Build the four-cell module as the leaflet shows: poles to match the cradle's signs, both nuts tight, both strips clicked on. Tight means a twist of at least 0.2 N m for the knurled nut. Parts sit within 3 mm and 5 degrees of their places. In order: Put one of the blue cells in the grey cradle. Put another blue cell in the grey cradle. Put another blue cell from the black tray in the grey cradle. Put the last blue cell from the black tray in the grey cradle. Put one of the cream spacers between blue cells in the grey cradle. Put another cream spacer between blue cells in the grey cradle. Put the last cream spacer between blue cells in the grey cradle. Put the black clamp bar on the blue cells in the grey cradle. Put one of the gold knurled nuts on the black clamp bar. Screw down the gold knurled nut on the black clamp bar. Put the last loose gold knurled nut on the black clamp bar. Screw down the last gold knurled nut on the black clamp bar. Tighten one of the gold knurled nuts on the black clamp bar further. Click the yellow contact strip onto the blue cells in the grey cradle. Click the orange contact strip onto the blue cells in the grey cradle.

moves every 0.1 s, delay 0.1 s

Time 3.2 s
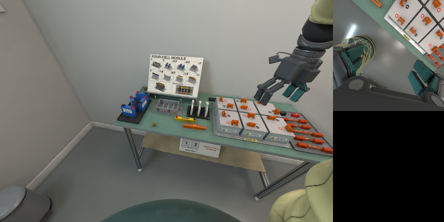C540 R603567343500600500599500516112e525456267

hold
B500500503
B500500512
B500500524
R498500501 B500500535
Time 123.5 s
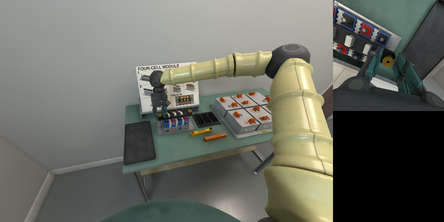C540 R493627390500600500408500462037e604539357

hold
hold
R499499499499500500500
R499500499499503500500
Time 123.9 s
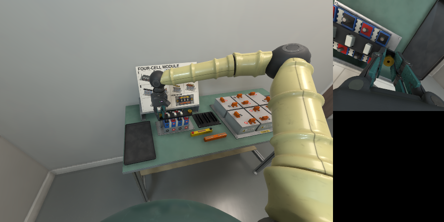C540 R493627390500600501408500462023e604538357

R499500498500521500500e498497500
R499500498500541500500
R499501498500551500500e495490498
R499501498500552500500
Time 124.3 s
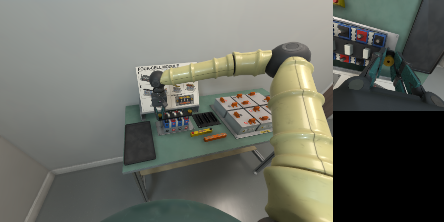C540 R493628390500600500400500493022e603537356

R500501498500552500500e495488497
R500502498500552500500
R500502498500552500500e494487497
R500502498500553500500
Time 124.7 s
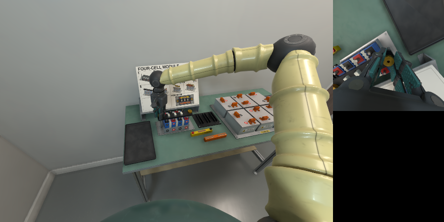C540 R493628390500600500424500565022e601531355

R501502498500553500500e493486496
R501502498500553500500
R501502498500552500500e491485495
R501502498500552499500
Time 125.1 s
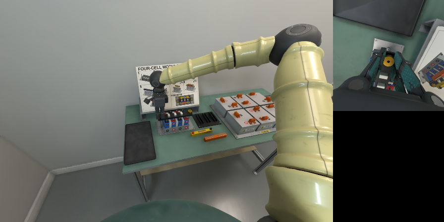C540 R493628390499600500494500600022e598524353

R501502498499552499500e489483495
R502502498500552500500e491483494
R502502497500553500500
R502502497499554499500e484480493
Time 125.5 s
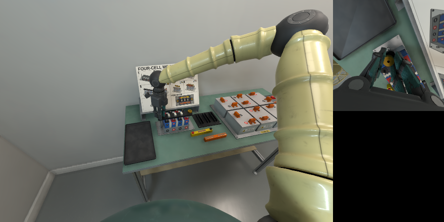C540 R493627390499600501566500575022e594517350

R501502497499554499500e483481493
R502502497499555499500
R502502497499556499500e479477490
R502502497500555499500
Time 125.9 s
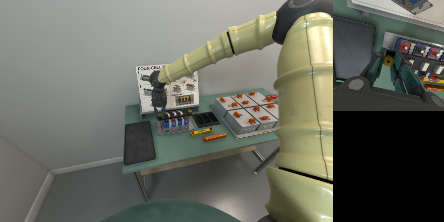C540 R493627390499600501600501503022e586507347

R502502497500555499500e475477489
R501502497499555499500
R501502497499554499500e470477486
R501502497500555499500e467477485
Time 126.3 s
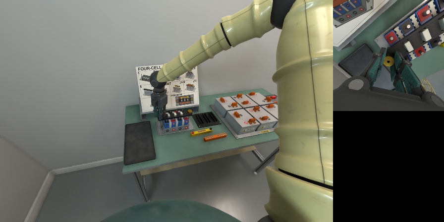C540 R493628390499600500570501428022e576497342

R501502497500555499500
R502502497499555499500e462479483
R502502497500552499500e464483484
R502502497500543499500
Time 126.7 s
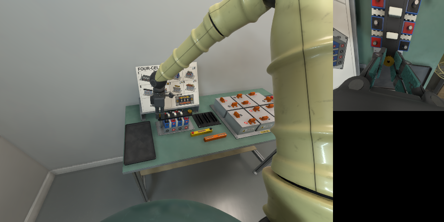C540 R493627390499600500494500400022e562487335

R502502497499536499500
R502502497499531499500e464489485
R502502498499520499500
R502502498499508499500
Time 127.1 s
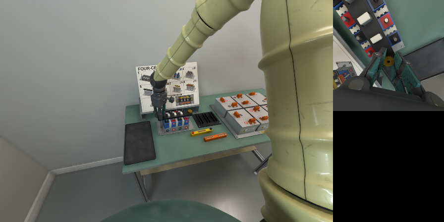C540 R493627390499600501441500419022e548482328

hold
hold
R502502498500500499515
R503502498500500499511
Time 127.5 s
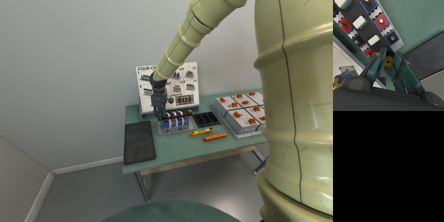C540 R493627390499600500436500423022e546481327

hold
R500500499
R498500499499490500500
R498500500499468500500
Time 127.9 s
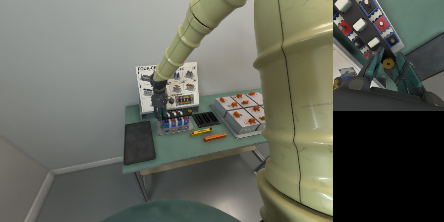C540 R493628389500600500436500423033e545481327

R500500501500452500500e534513516
R501500500500446500500
R500500500499446500500e540519519
R498500499499446500500
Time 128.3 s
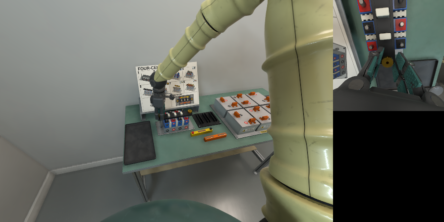C540 R493628389500600500494500400033e557485332

R499500500500446500500e536522518
R500500500500446500500
R500500500499446501500e532525516
R500500500499446500500e530526514
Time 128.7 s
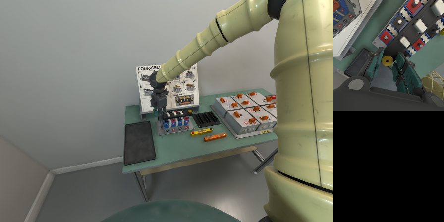C540 R493628389500600500569500428033e573495340

R500500500500446500500
R499500499500446500500e523524512
R499500499499446500500
R499501500499446500500e519524511
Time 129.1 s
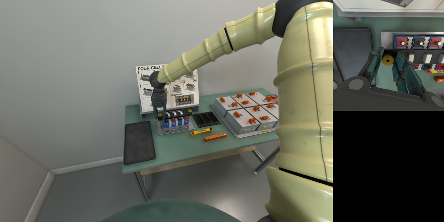C540 R493628389500600500600500503033e585505346

R499500500500445500500e518524510
R499500500500446500500
R499500500499446500500e514521508
R499500499499448500500
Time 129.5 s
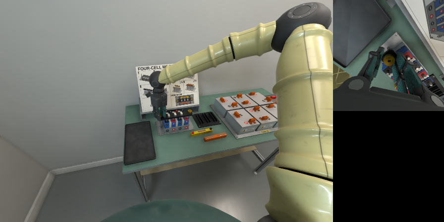C540 R493628389500600500565500576033e592515350

R500500500500449500500e512519506
R500499500500448500500
R499500500500448500500e508518506
R499500500500449500500
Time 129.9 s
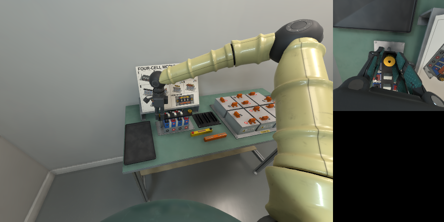C540 R493628389500600500491500600033e597523353

R500501500500449500500e508515504
R500500499499448500500e509516504
R499500499499448500500e507516504
R499500500500449500500
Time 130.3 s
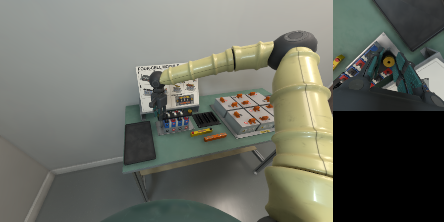C540 R493628389500600500423500564033e601531355

R499500500500449500500e507513503
R500499500500449500500
R500500500500450500500e505513503
R499500500500466500500
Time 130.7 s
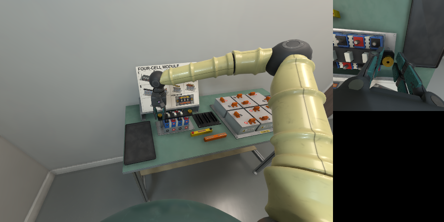C540 R493628389500600500400500491033e603536356

R500501500500487500500
hold
hold
hold
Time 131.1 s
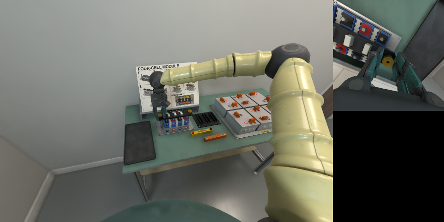C540 R493628390500600500408500462033e604538357

hold
R500499499
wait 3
R500500500500500500467
hold
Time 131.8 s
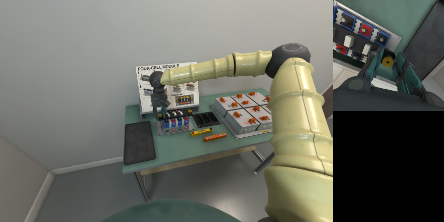C540 R493628389500600500408500462033e604538357

hold
hold
R500500499500508500500
R500500498500528500500e497495499
